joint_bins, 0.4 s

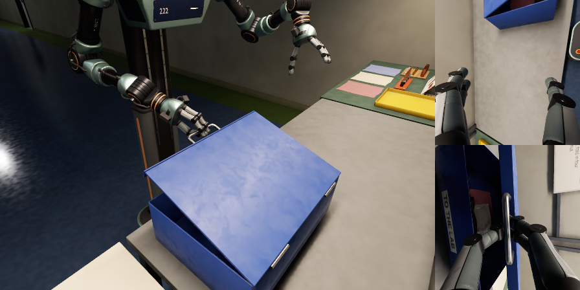R joints -38 6 125 36 -26 -26, 417 -190 1078, 86 28 -42, 44 -1 90, 0, tips 0 -5 145, 12 1 146, -12 0 145. L joints 5 45 123 54 -85 22, 501 299 1195, 45 -26 -85, -88 0 -47, 126, tips 0 75 146, 12 -74 147, -12 -74 147. Torso joints 944. Base. Camera 895 -668 1458, -56 63 -54, 75 66 0

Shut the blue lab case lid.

127 124 108 158 143 92 0 128 128 128 128 128 128 128 128 128 128 128 128 128 128 128 255 128 128 128 128 128 128 128 128 128 128 128 128 128
